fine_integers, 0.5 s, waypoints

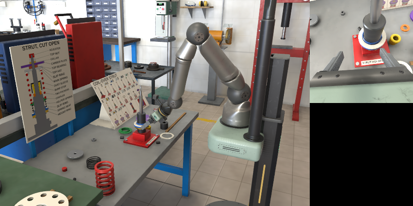R 487 134 849, 71 -1 -70, -4 -100 -3, 95. Base. Camera -172 1387 1483, 41 -84 -34, -90 -44 -1
48672,13387,84903,-28915,803,-12066,9483,0,0,0

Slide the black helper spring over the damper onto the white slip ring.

51010,24547,82903,-27736,-3605,-11472,9083,-5,46,0
